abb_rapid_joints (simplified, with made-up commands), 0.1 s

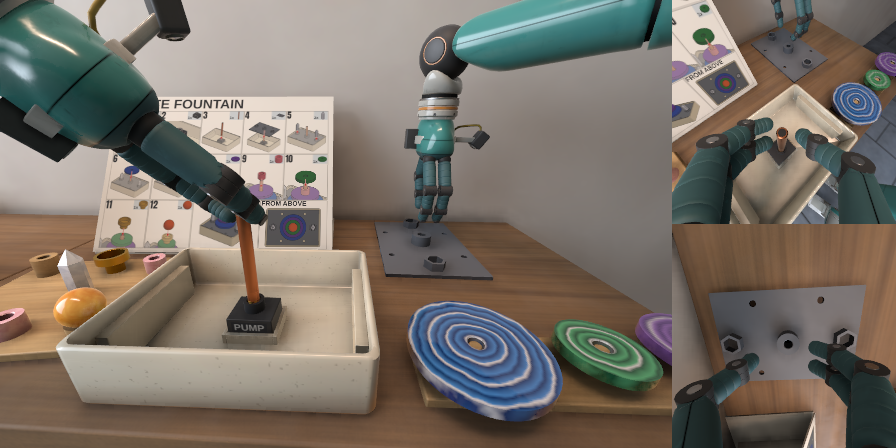R joints 95 54 -70 69 88 -87 -132, 612 -238 75, 1 0 -100, -98 21 -1, 54, tips 0 -36 145, 12 35 146, -12 35 146. L joints 79 67 -57 138 -121 58 -51, 425 39 146, 39 -56 -73, -82 -57 -1, 24, tips 0 21 145, 12 -20 147, -12 -20 147. Torso joints 434. Base. Head -9 21. Camera 195 -14 209, 93 -14 -35, -15 -99 0
T_ROB_R: MoveAbsJ [94.8,53.8,-70.2,69.3,88.4,-86.5,-132.1], v10, fine, tool0;
T_ROB_R: g_MoveTo 53.6;
T_ROB_R: Set_thumb [0.0,-36.1,145.0];
T_ROB_R: Set_index [11.5,34.7,146.4];
T_ROB_R: Set_middle [-11.5,34.7,146.4];
T_ROB_L: MoveAbsJ [79.4,67.0,-57.1,138.2,-120.7,58.4,-51.1], v10, fine, tool0;
T_ROB_L: g_MoveTo 23.7;
T_ROB_L: Set_thumb [0.0,21.1,145.2];
T_ROB_L: Set_index [11.5,-19.8,146.5];
T_ROB_L: Set_middle [-11.5,-19.8,146.7];
Set_torso [433.5];
Set_base [0.0,0.0,0.0];
Set_head [-8.5,20.5];

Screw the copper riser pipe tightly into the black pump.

T_ROB_R: MoveAbsJ [94.8,53.8,-70.2,69.2,88.4,-86.5,-132.1], v10, fine, tool0;
T_ROB_R: Set_thumb [0.0,-35.8,145.0];
T_ROB_R: Set_index [11.5,35.0,146.4];
T_ROB_R: Set_middle [-11.5,35.1,146.4];
T_ROB_L: MoveAbsJ [72.8,69.4,-55.3,140.4,-128.5,51.2,-50.3], v300, fine, tool0;
T_ROB_L: g_MoveTo 24.2;
T_ROB_L: Set_thumb [0.0,21.2,145.2];
T_ROB_L: Set_index [11.5,-19.9,146.4];
T_ROB_L: Set_middle [-11.5,-20.5,146.0];
